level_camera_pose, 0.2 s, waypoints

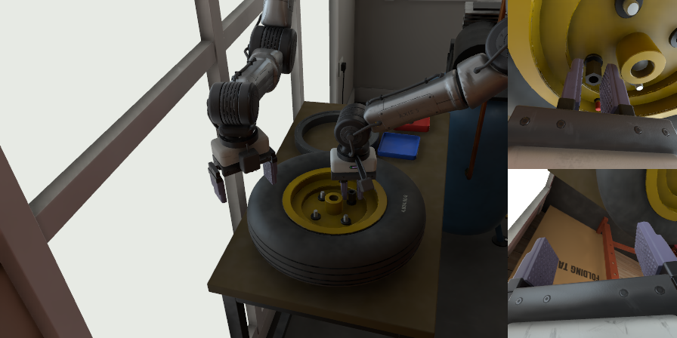R -72 572 742, 0 100 0, 90 0 43, 94. L 155 720 877, 0 100 0, -100 0 8, 24. Camera 837, -6 59 81, 100 10 0
R482643435500600500590500543094 L539680469500600500400500508024

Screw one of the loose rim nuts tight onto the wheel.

L539680469500600500411500455024
